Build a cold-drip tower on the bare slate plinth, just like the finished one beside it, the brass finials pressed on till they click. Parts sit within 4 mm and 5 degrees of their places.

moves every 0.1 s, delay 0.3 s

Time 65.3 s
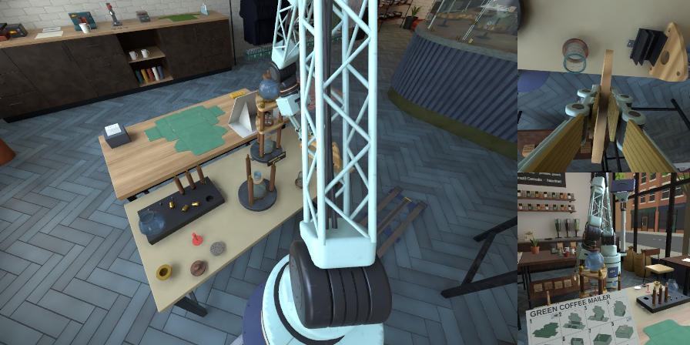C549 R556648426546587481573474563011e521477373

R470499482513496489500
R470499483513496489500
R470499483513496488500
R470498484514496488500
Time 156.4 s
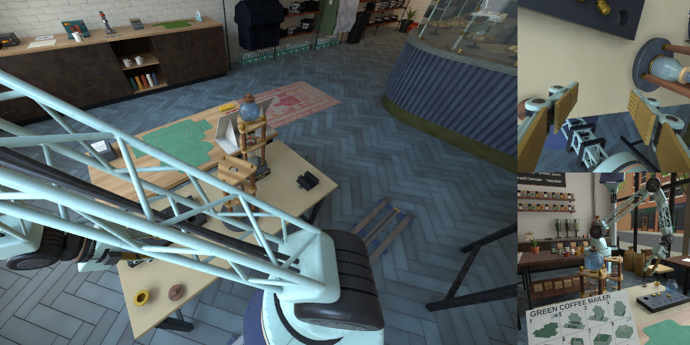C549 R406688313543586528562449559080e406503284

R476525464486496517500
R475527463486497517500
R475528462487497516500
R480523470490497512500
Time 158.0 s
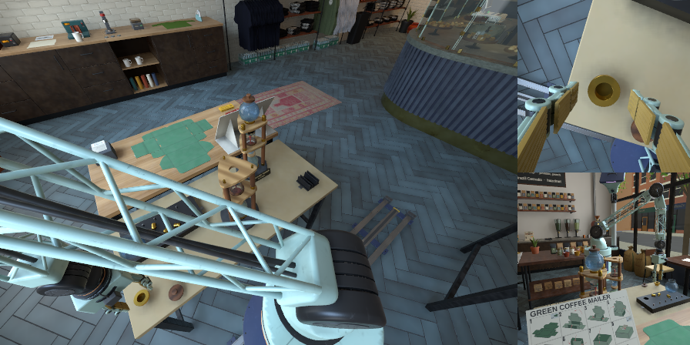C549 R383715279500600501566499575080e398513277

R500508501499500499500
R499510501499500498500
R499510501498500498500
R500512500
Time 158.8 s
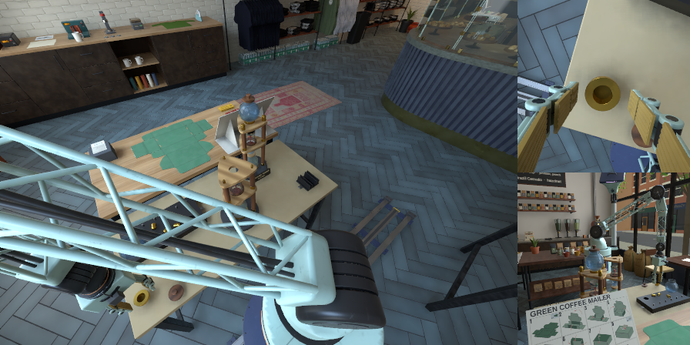C549 R384722280503600499566499575080e394520279

R499499500500500500460
R500500500500500500460
R500500500500500500460
R500500500500500500460
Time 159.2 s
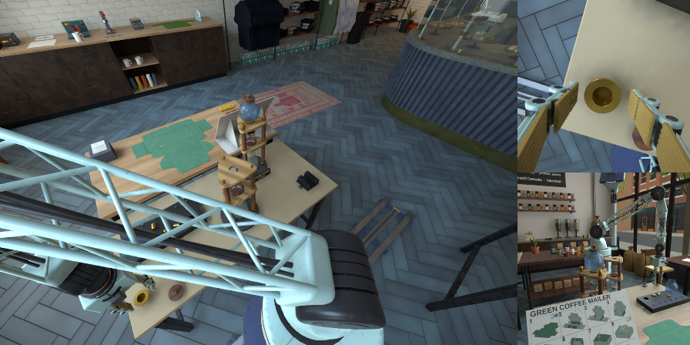C549 R384722280502600499566499575080e394520279

R500500500500500500460
R500500500500500500490
R501498501500500500490
R503491503500500500490
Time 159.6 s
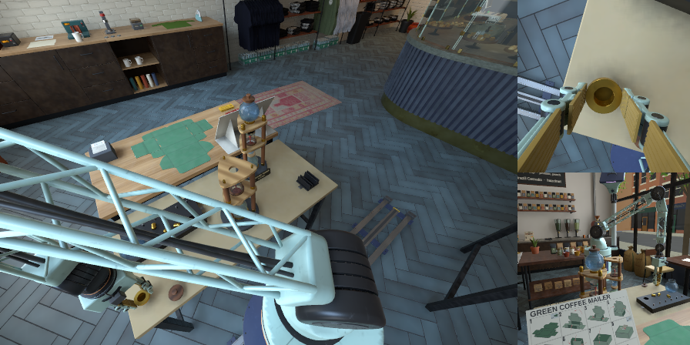C549 R383722280502600499566499575055e394520279

R508482508
R515472516
R522467524
R526464529
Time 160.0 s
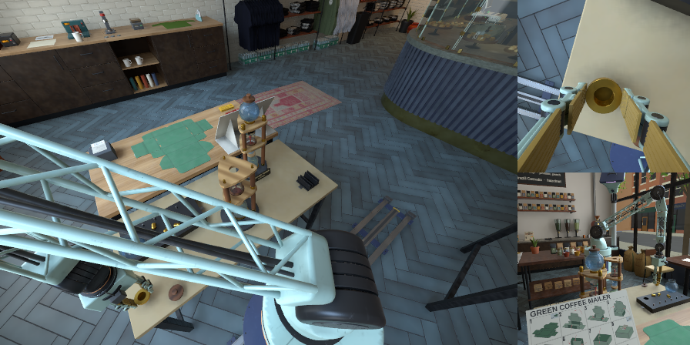C549 R385719281502600499566499575055e396517281

R530464530
R531465531
R532465531
R531465532
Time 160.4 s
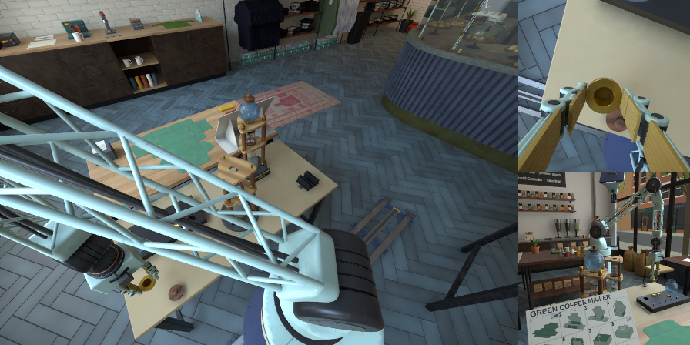C549 R395704293501600499566500575055e408502291

R531465532
R530465532
R530465532
R530464532
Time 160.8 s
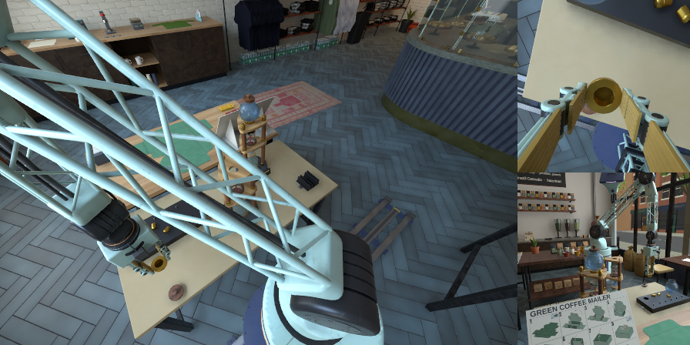C549 R408689306501600499566500575055e423487302

R530464532
R530464533
R530464533
R530464532
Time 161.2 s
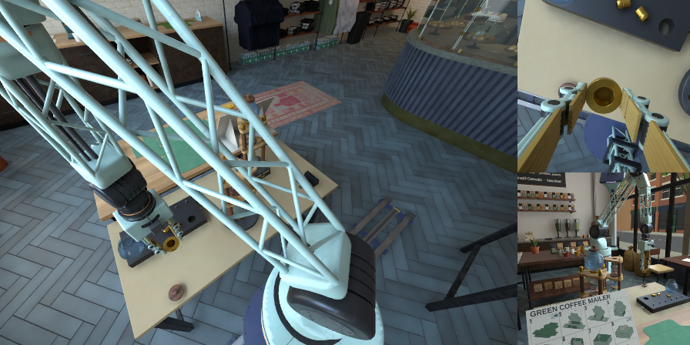C549 R420674319501600498566501575055e442474310

R530464532
R530464533501500498500
R530464533
R530464533
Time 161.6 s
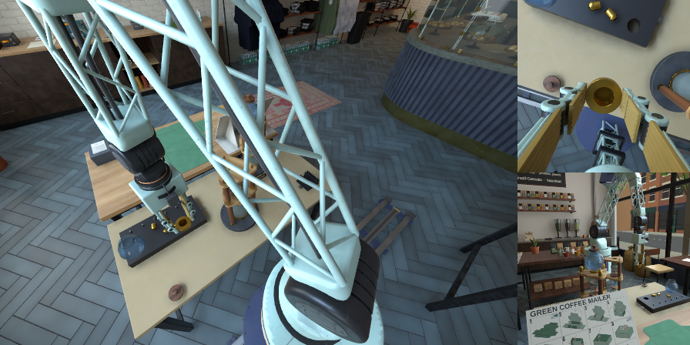C549 R433658333501600498566501575055e464462314

R530465533
R530465533
R530464533
R530464534
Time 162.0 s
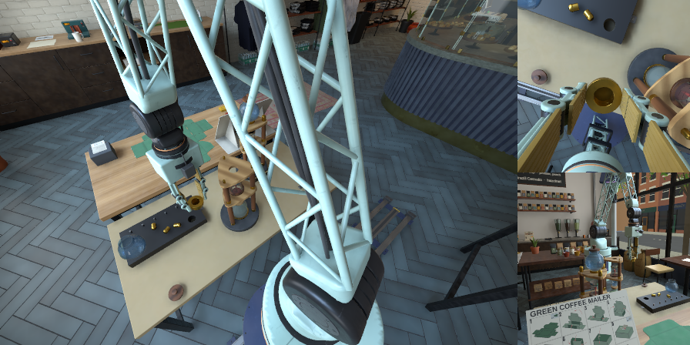C549 R445643346500600498566502575055e484453313

R530465534
R531467535
R532472535
R531481535
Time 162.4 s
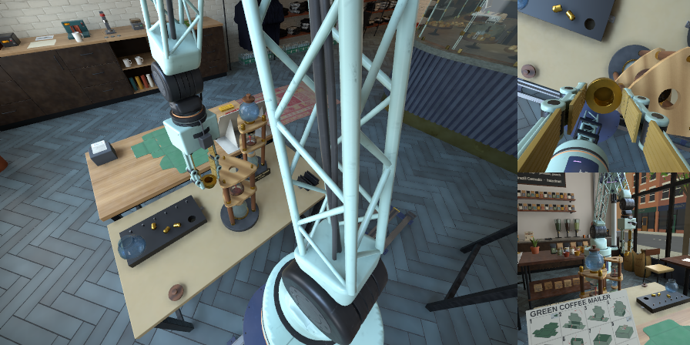C549 R458628360500600498566502575055e501447309

R528493532
R522508525
R515520517
R507524509
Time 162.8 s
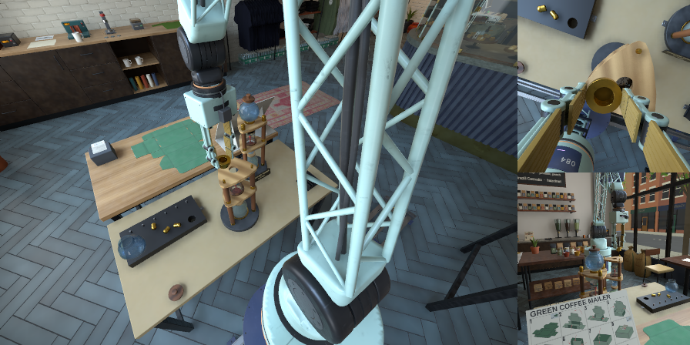C549 R471620374500600497566502575055e510446310

R502519503
hold
R500502501
hold
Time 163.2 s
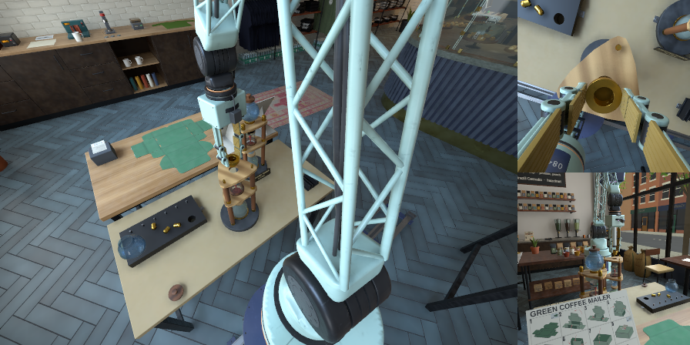C549 R475628378502600498566500575055e507449318

hold
hold
hold
R500500500
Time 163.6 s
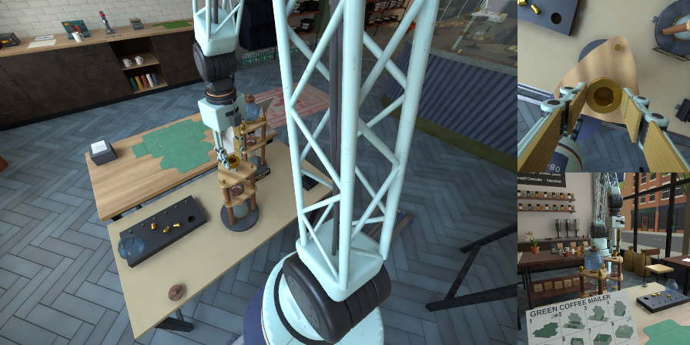C549 R475629379502600499566499575055e507449319

R500501499
R500503499
R500505500
R500505500
R500505500
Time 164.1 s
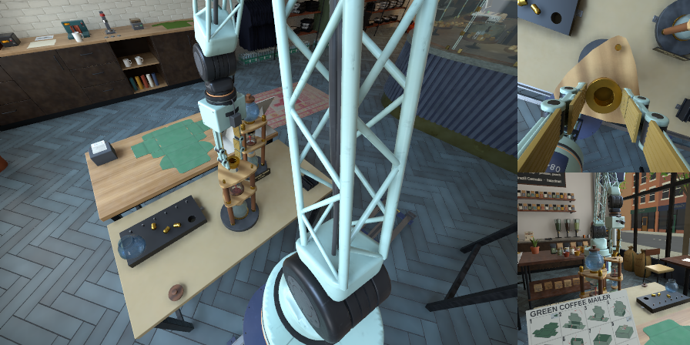C549 R475630378502600499566499575055e506449319

R500505500
R500505500
R501505500
R501505500
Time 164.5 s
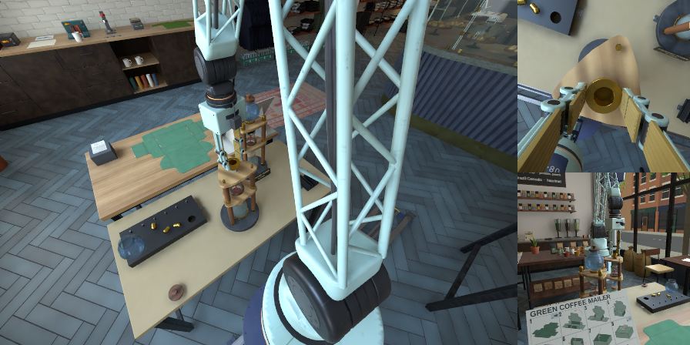C549 R475632379502600499566499575055e505450321

R500506500
R500506500
R500505500
R500505500
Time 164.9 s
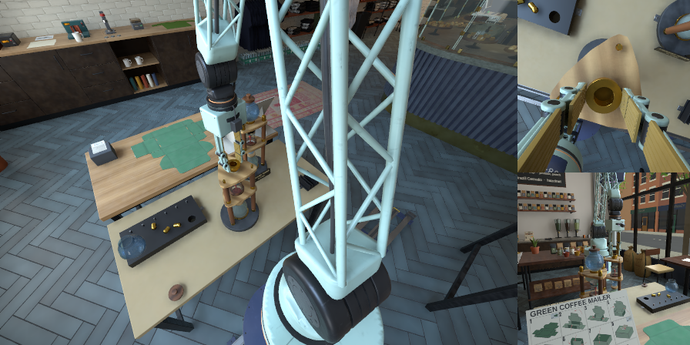C549 R475635379502600499566499575055e504451323

R500505500
R500505500
R500505500
R500505500
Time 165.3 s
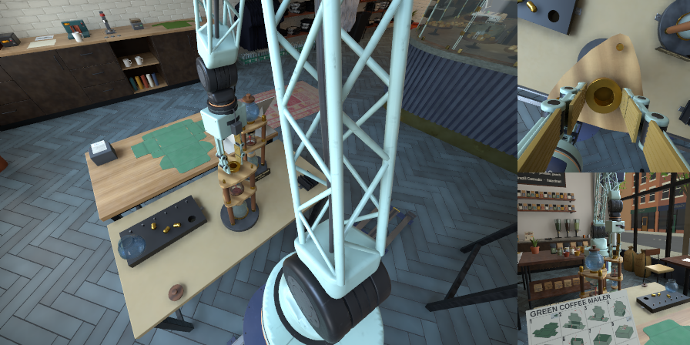C549 R475637379502600499566499575055e503452325

R500503500
hold
hold
R500500500
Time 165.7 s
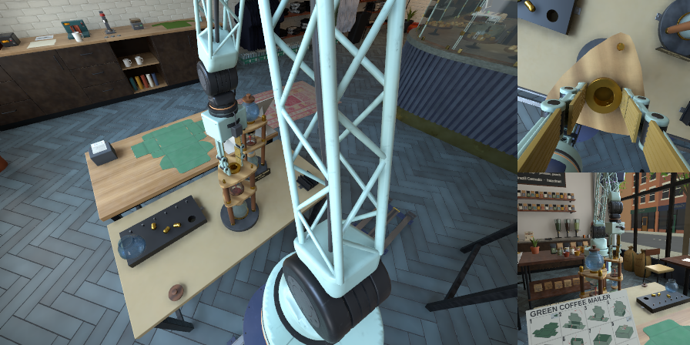C549 R475639379503600499566499575054e502453327

hold
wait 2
R500500500500500500518
hold
hold
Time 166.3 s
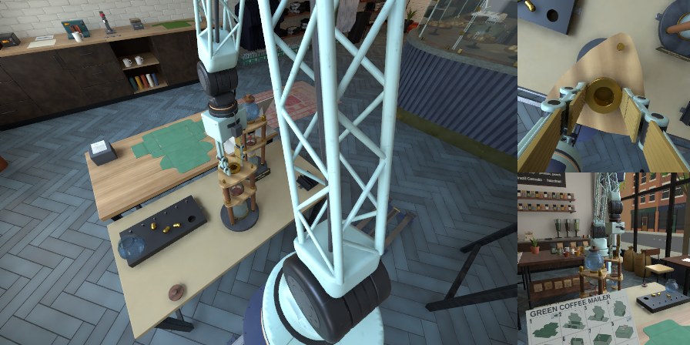C549 R475639379502600499566499575054e502453327

hold
hold
hold
R500499500
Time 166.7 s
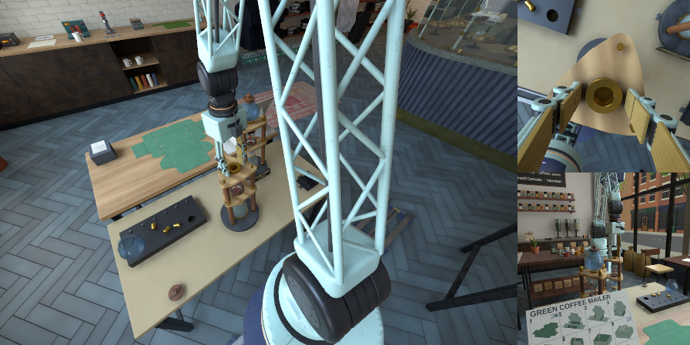C549 R475639378502600499566499575073e502453327

R500492500
R498484500
R492478497
R484479494500502500495
R471489489499505500500
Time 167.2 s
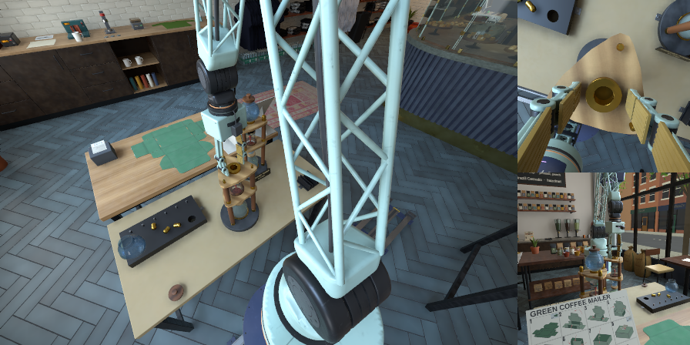C549 R475636378502600499566499575073e504451324

R460501486498507500490
R452513484497510500500
R450519482497512500494
R451523482497514501500
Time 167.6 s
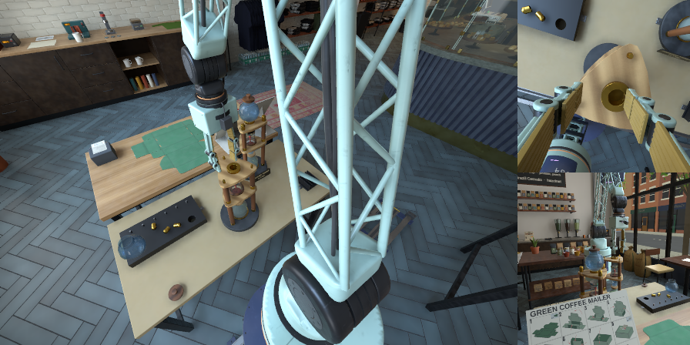C549 R464630375503600499571499571062e500450319

R451525483497515502495
R452526483497516502500
R452526482496517502494
R452527482496518502500
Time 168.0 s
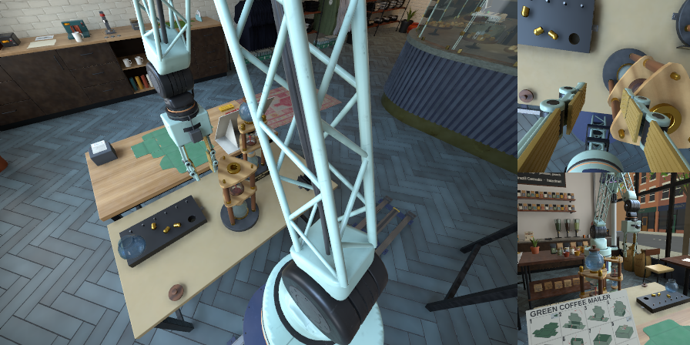C549 R443639367504600495583499555051e484456323

R452528483496519502500
R452528482497519502500
R453529483497519502500
R454531484497519503500
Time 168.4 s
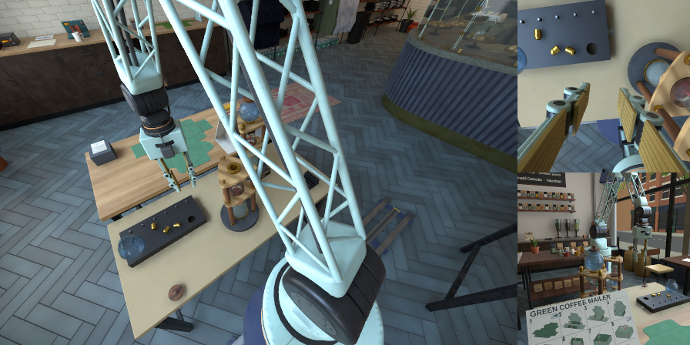C549 R423650360504599490595500532045e467465328

R457535485496518503500
R461540486496518502500
R465544487497517502500
R470547489498516502500
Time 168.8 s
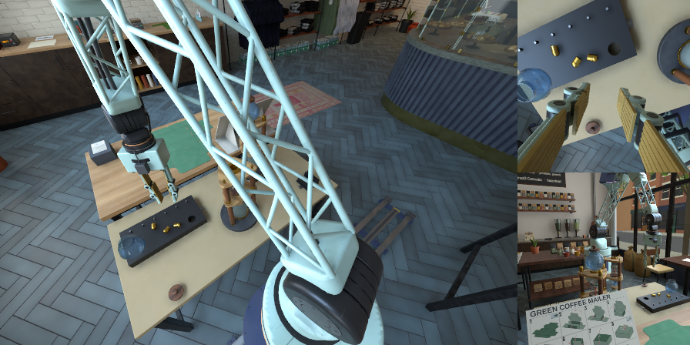C549 R404663354501599486600500505045e450477331

R474550491498516503500
R480553493498515503500
R485554495498513502500
R490552497499510502500
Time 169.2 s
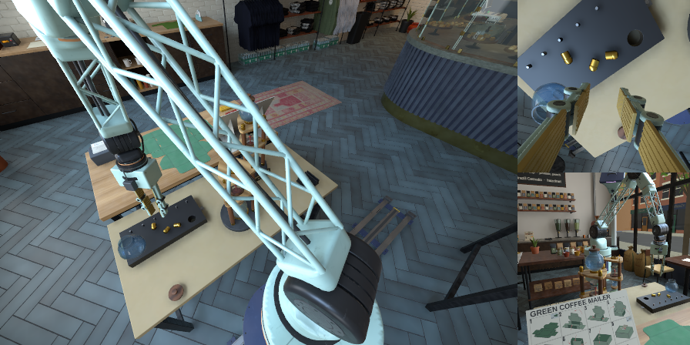C549 R391682349498598483598498482045e434492336

R494548498499507502500
R498536499500504502500
R500524501
R500512501
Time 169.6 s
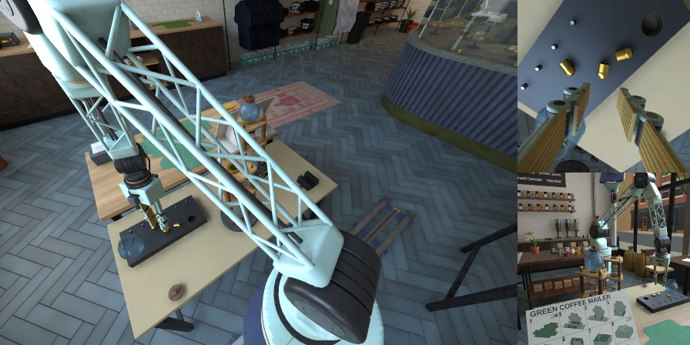C549 R387704347496598480594498467045e422509342

hold
hold
hold
hold
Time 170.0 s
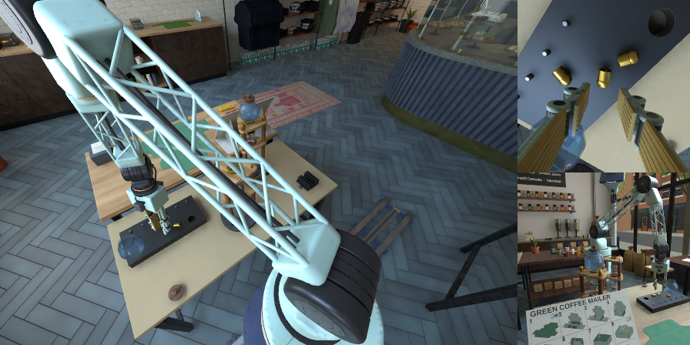C549 R386711347494598481594499466045e420515345

R500506500
R500512500500501500500
R499518500
R500520500
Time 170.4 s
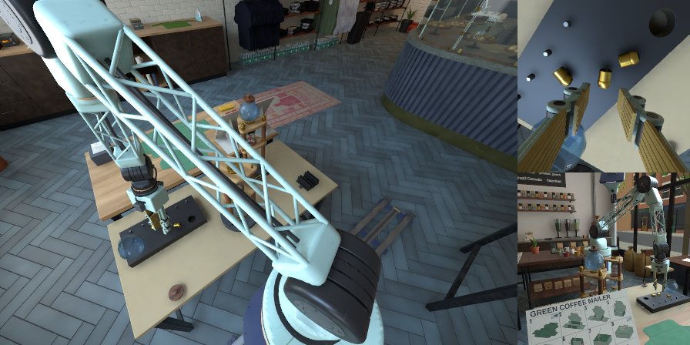C549 R386711347494598481594499466045e419515345

R500518500500500501500
R500513500
R500506500
hold
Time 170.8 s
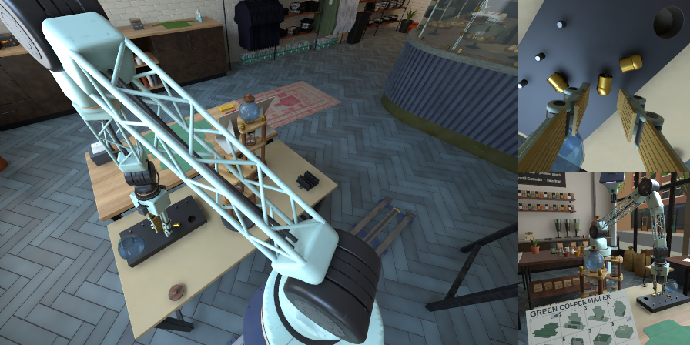C549 R386719347494598481594499465045e416522347

hold
R500499500500500500460
R500500500500500500460
R500500500500500500460
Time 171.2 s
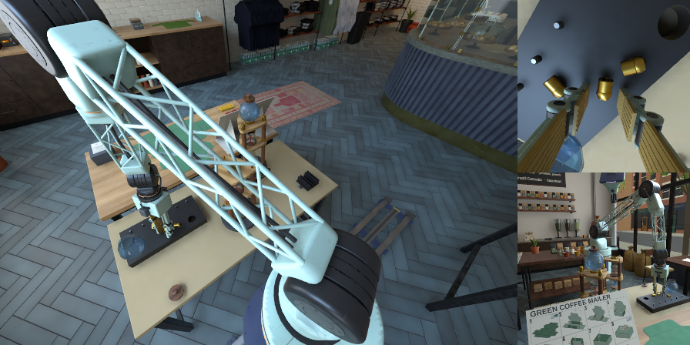C549 R386721347493598481594500465045e416523348

R500500500500500500466
hold
R500500500
R500499500
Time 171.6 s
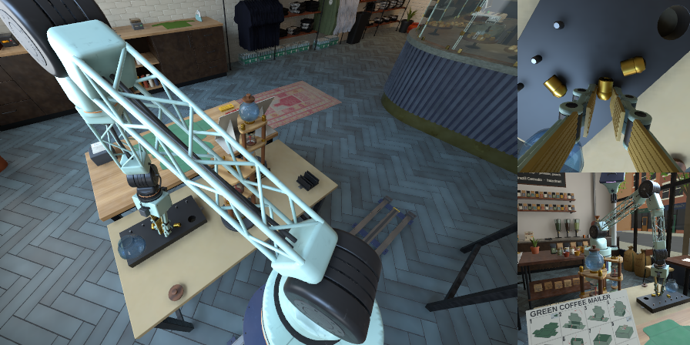C549 R386721347493598481594500465022e416523348

R500491500
R500481500
R500466500499501501500
R500456500496501502500
R501448499493502503500
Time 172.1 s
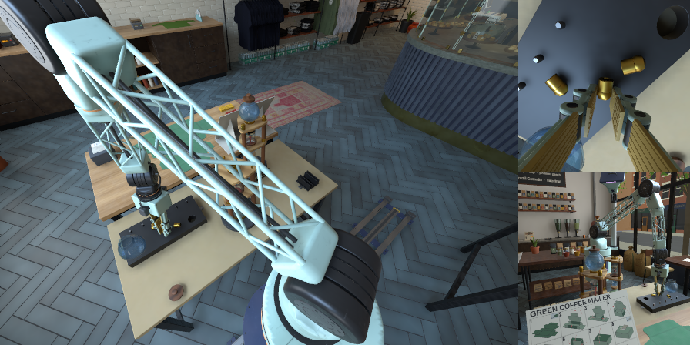C549 R386717347493598481594500465022e417520347

R501446500491502505500
R501444500489503506500
R502443501488503507500
R505444502486503508500
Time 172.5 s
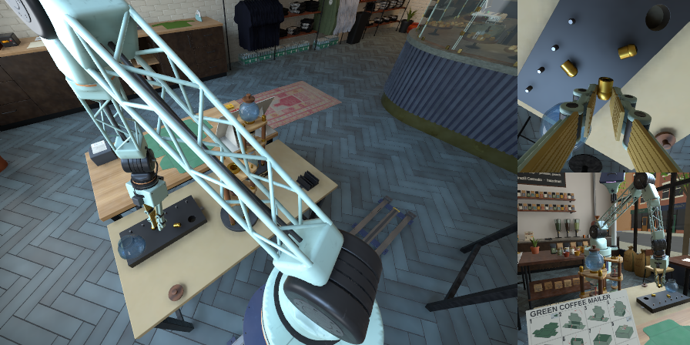C549 R386696347487596475593503462022e429504345

R510445504486503509500
R517447506485504510500
R523449507484504510500
R530454510483504510500
